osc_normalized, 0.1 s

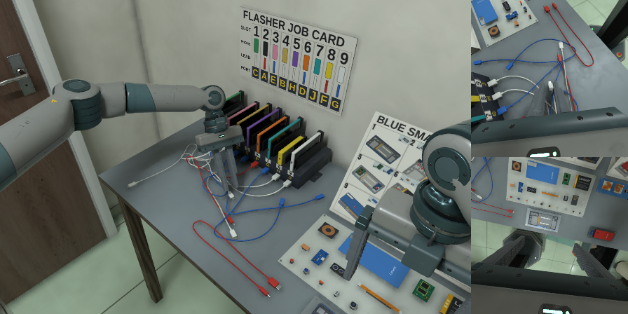R 490 -326 287, 0 0 -100, 0 -100 0, 128. L 704 172 41, -22 -44 -87, -90 43 0, 21. Base. Camera 157 -312 756, 59 50 -64, 64 -77 -1

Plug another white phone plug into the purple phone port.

[0.000, 0.000, 0.000, 0.000, 0.000, 0.000, -1.00, -0.021, -0.046, -0.013, 0.024, -0.056, 0.048, 0.68, 0.000, 0.000, 0.000]
